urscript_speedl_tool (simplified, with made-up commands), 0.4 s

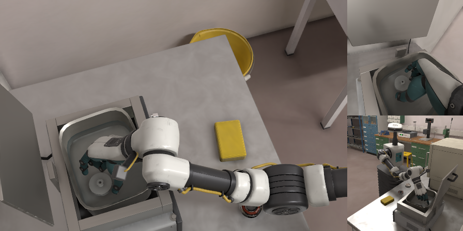R -173 1031 359, -21 92 -34, -85 0 53, 45, tips 15 6 125, 16 88 126, 6 44 75, -10 40 66, -21 39 59. Camera 1184, -1 89 45, 100 1 0

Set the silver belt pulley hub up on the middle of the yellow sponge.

speedl(in_tool([-0.004, 0.003, 0.009, 0.00, 0.00, 0.00]), a=5)
rq_move(136)
set_thumb([0.000, 0.000, 0.000])
set_index([0.000, 0.000, 0.000])
set_middle([0.000, 0.000, 0.000])
set_ring([0.000, 0.000, 0.000])
set_little([0.000, 0.000, 0.000])
